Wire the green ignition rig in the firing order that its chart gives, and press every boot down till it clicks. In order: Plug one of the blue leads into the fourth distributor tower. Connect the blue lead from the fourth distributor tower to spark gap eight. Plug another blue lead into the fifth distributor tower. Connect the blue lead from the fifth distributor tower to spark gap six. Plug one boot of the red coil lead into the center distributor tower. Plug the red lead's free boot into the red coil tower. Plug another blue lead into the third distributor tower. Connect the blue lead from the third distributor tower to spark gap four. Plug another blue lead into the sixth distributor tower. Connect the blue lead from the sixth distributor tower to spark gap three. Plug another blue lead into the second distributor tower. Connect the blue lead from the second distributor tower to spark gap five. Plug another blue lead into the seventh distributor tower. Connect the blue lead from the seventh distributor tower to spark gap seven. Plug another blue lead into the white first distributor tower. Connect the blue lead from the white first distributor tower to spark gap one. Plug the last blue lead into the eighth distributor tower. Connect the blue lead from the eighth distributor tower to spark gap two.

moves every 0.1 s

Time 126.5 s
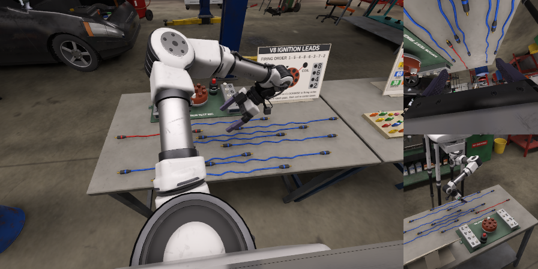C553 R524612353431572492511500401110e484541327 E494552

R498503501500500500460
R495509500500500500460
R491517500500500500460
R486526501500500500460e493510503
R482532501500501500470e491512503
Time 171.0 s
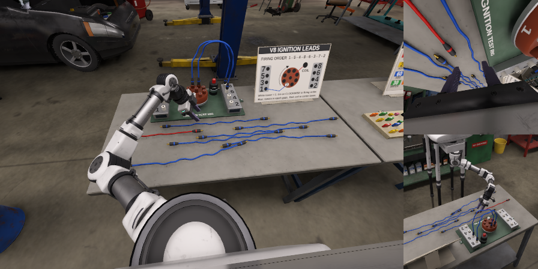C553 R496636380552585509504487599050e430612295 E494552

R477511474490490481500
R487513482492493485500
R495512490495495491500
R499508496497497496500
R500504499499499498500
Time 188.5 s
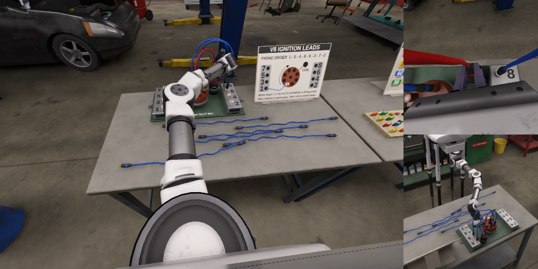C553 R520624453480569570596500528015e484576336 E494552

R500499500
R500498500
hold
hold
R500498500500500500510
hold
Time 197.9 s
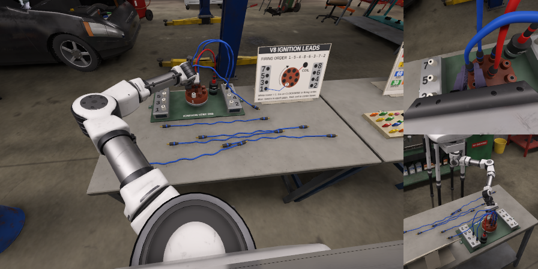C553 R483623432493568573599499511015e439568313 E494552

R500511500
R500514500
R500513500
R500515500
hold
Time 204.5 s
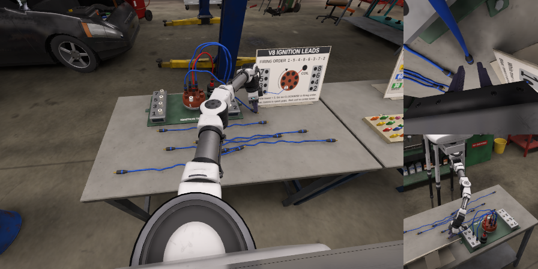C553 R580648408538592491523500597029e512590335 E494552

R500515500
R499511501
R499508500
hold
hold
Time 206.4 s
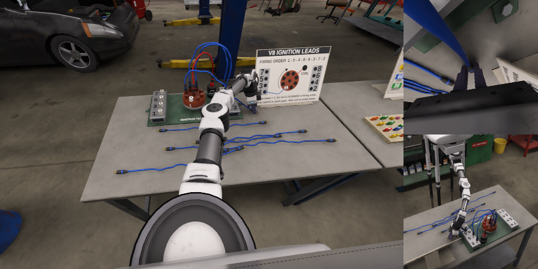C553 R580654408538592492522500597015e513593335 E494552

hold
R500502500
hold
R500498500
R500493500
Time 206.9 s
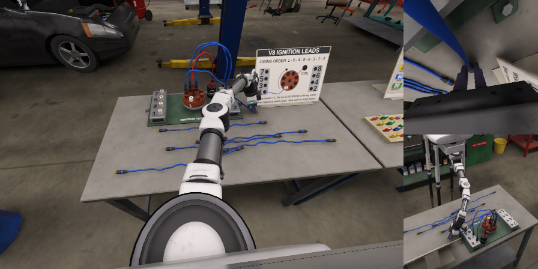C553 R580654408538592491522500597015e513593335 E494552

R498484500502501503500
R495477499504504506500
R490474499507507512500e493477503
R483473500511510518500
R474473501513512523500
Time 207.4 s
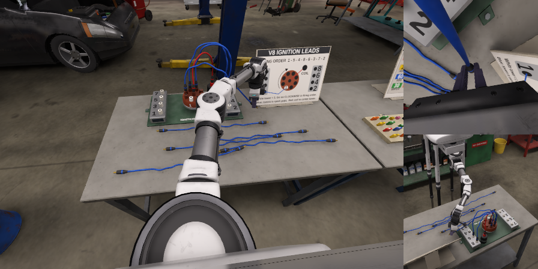C553 R575643408521598499532494595015e509584336 E494552

R467475503514513524500
R462478505514513524500
R461480506514513525500e484473499
R463479508514512525500e488473498
R465478509514512525500e489475497
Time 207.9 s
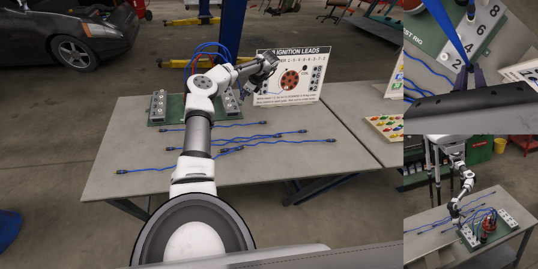C553 R556630411479594526557490581015e500570336 E494552

R466481510514513524500e488478497
R466484511513512523500e487480496
R470493511511510519500e490486497
R476502512509507514500e493496499
R484508510505504509500e496502500
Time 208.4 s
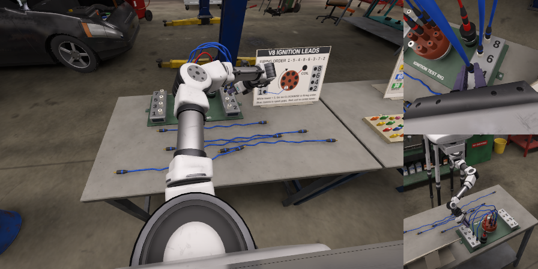C553 R540624417455573551574498567015e495562335 E494552

R491508507502502504500
R496505504
hold
hold
hold
R501504500
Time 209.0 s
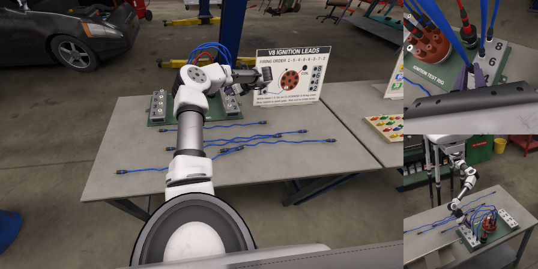C553 R537627419454571554575500566015e494563335 E494552

R502508500
R501510500
R501509500
R500508500
R500509500
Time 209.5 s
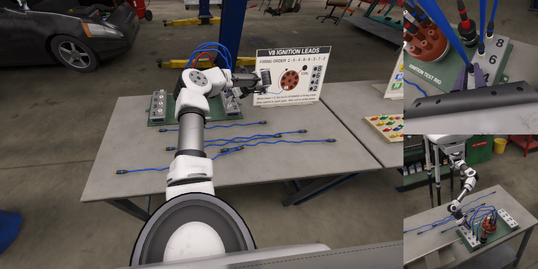C553 R538631419453570554575500566015e495566336 E494552

R501511500
R500514500
R500513500
R500515500
hold
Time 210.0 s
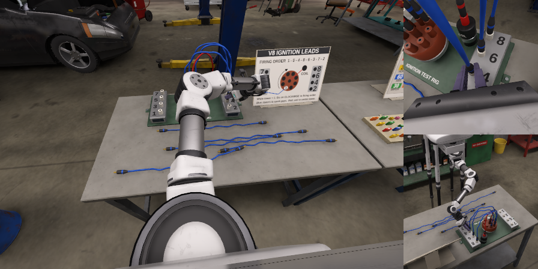C553 R538634420453569555575499566015e495568337 E494552

hold
R500508500
R500504500e501497500
R500501500
R500499500
R500498500
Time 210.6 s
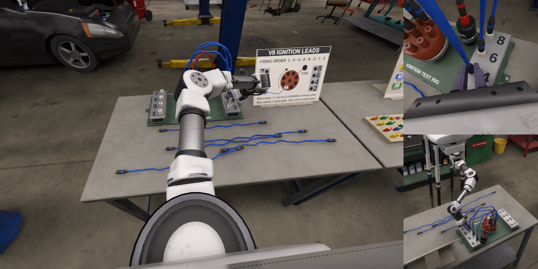C553 R538634419453570554575500566015e495567336 E494552

hold
hold
R501498500501500500510
hold
hold
hold
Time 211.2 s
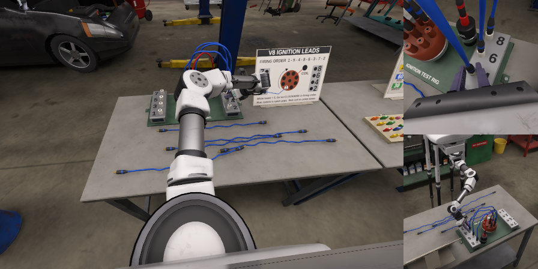C553 R538633419454570554575499566025e495567336 E494552

hold
hold
R500499499
R503495496
R507491492499499498500
R511488488497497493500
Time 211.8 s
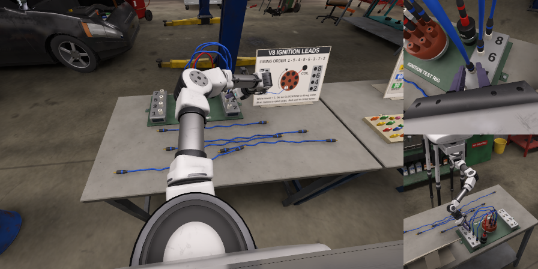C553 R539632418454570554575499566025e495565336 E494552

R513488486495493487500
R515490485492490481500
R518495484490488476500e487502499
R521499482489487473500e484506499
R524503479489487472505e482512500
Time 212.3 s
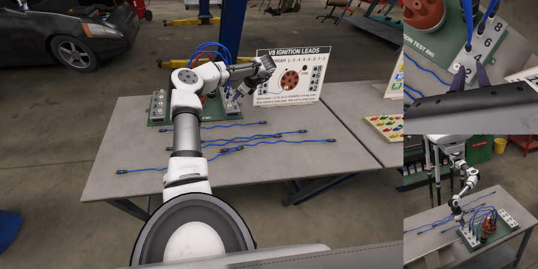C553 R548627409476591535559485580025e489566335 E494552

R527506478489487472500e482516500
R529508477488487472500
R530510477488487472500
R528511479489487472520
R526510480489487472500
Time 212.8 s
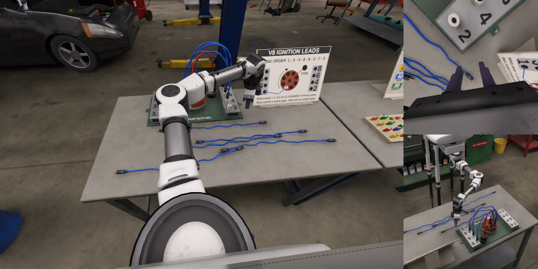C553 R562631398515598516531480593037e479578335 E494552

R525510481489487472500e476535492
R524511482489487472500
R523512484489487473500
R522515486490488475500
R518515491492491480500
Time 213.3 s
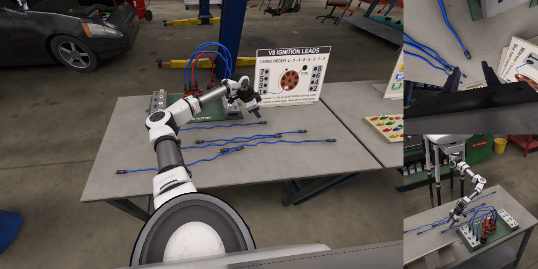C553 R576639388562578506497494600050e468600329 E494552

R511512495495494487500
R505507498498497493500
R502503499499499497500
hold
hold
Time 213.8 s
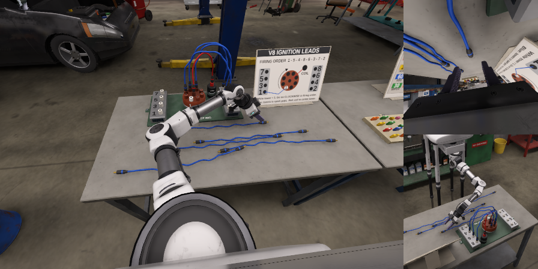C553 R579642387571570506491500600050e467608326 E494552

R506506501500500501480e505497503
R513511502
R518516502500499502500
R519521502
R515521502500499502500
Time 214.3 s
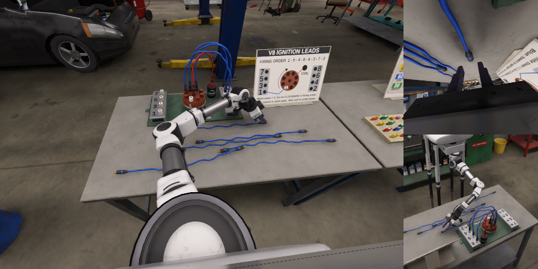C553 R586649387569572506491500600030e473609328 E494552

R509518502
R504514501
R501510500
R500505500
hold
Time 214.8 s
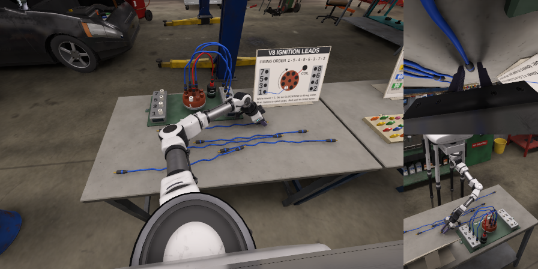C553 R588655388569572507490500600030e476612328 E494552

hold
R500500500500500500470
hold
hold
hold
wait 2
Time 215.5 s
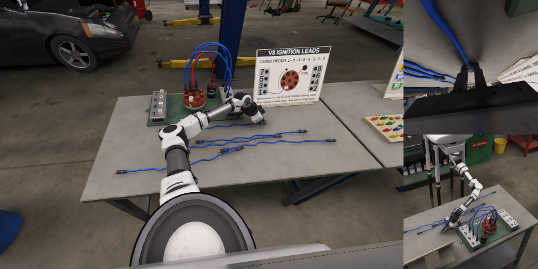C553 R588655388569572507490500600015e476612328 E494552

hold
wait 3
R500495500e498494502
R499489500501500501500
R494480502503503503500
R488474503506507507500
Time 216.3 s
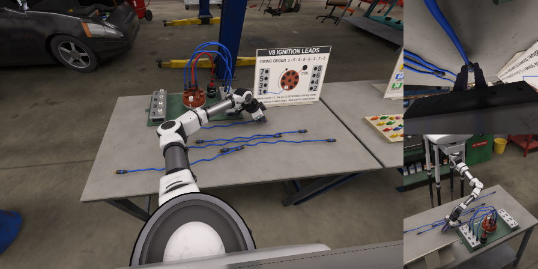C553 R587649388567574507493497600015e475608329 E494552

R477472507510511512500
R465473511513515517500e491463506
R455476516515517519500e489459505
R450479518516518520500
R449482518516518521500
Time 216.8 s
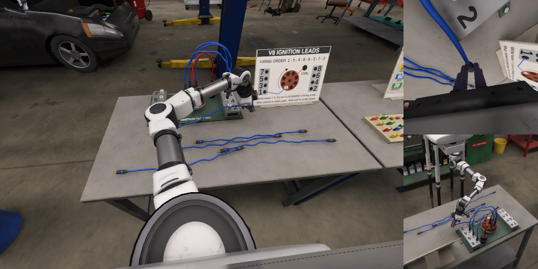C553 R565636396543589513526474593015e470590331 E494552

R451483518517518522500
R453483518517518522500e488468497
R456482518517519521500e489469496
R455481518516519521500e486471493
R454480518517518521500e483474491
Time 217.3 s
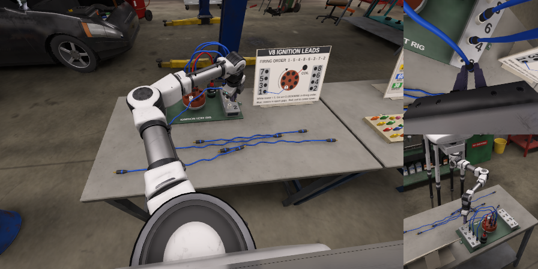C553 R540626405514594532567467566015e463574329 E494552

R451479518517518521500e479474487
R449479518517518521500e477477485
R447480520516518521500e475480483
R448483520516517520500e475483481
R452488521515517519500e477488482
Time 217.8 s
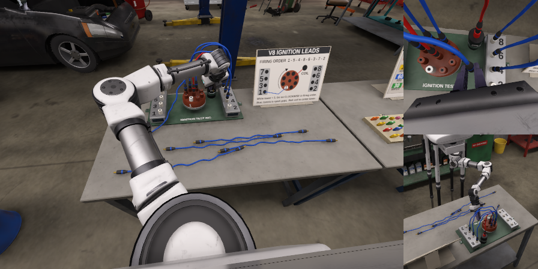C553 R513616416496581558594483531015e450563321 E494552

R459494521514516518500e481494485
R469502521512513514500e488500491
R480509520509509511500
R490510516506505506500
R497508510503502503500
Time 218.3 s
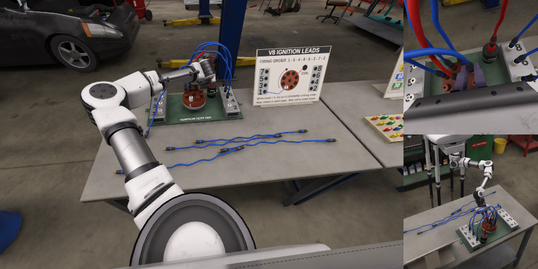C553 R501618426493569572599499511015e445563317 E494552

R498504505501501501500
hold
hold
hold
hold
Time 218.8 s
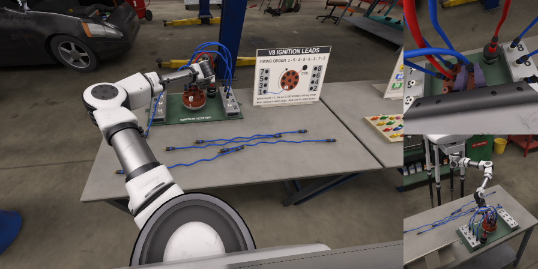C553 R500619427493569572599500511015e445564317 E494552

R502504500
R502507500
R502509501
R501508501
R500508500
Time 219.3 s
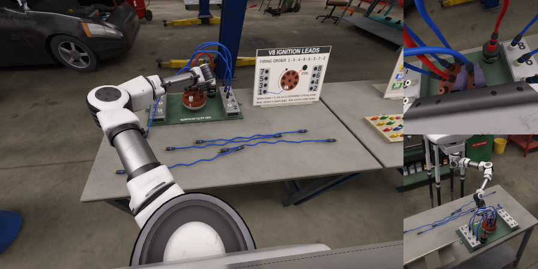C553 R501622427493569572599500511015e446566318 E494552

R500509499e500502501
R500512499e501502501
R501514500
R501514500
R501515500
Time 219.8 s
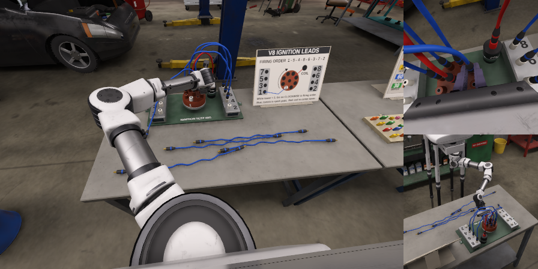C553 R501625428492567574599500511015e446568319 E494552

R501515500
hold
R501508500
R501505500
R501502500
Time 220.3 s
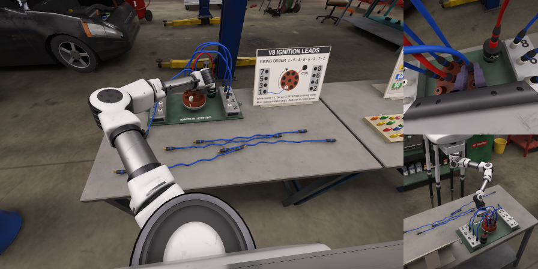C553 R501625427492568573599500511015e446568319 E494552

R501499500
hold
R501498499500500500500
hold
hold
R500500500
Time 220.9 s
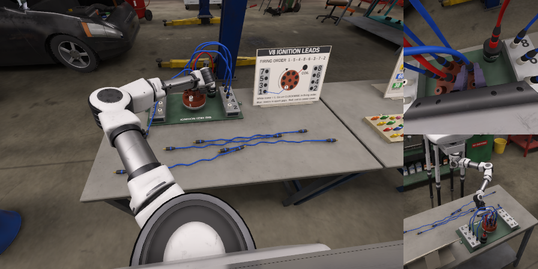C553 R501625427492568572599500511015e446568318 E494552

hold
hold
hold
R500500500500500500510
hold
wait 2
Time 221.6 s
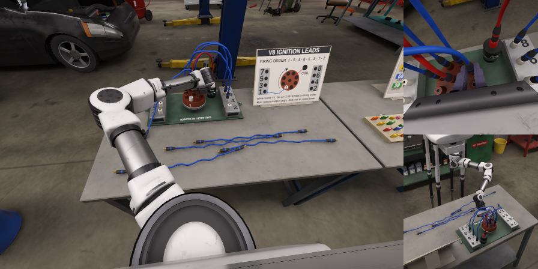C553 R501625427492568573599500511016e446568319 E494552

hold
hold
R500499498
R501496495
R501492489499500500500
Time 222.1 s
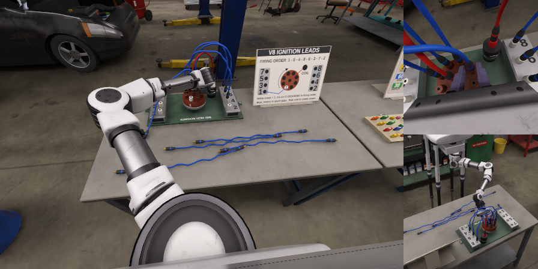C553 R501624426492568572599500511025e445567318 E494552

R500487480496501500500
R496486471492503501500e488481486
R490489462487504501500e485477481
R481497454483505502505e481479476
R470505449480507503500e477486472
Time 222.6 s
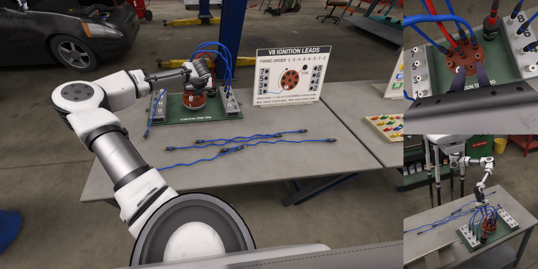C553 R497619409494580560600503505025e438558310 E494552

R460512449477508503500e476493471
R452518454474508503500e479500475
R445521461472509503500e484505482
R440521469471509503500e491508492
R436520474471509503520e497510500
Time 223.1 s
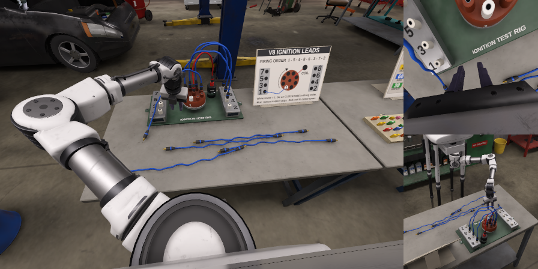C553 R467629386495599514599507485037e428558299 E494552

R435517476471509503500e501511505
R438514477473509503500e505510511
R443512475475508503500e505509510
R452513474478507503500e504510508
R463515476482506503500e503510506
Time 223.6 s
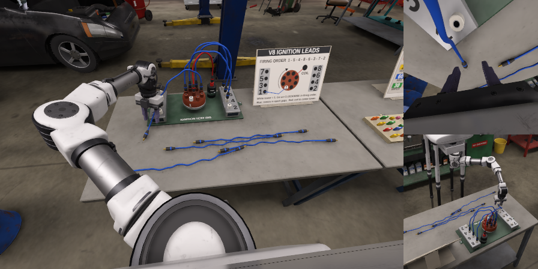C553 R438636373489595470595501469050e429564302 E494552

R475516480486505503500
R487514487491503502500
R494510494495501501500
R497505498
hold
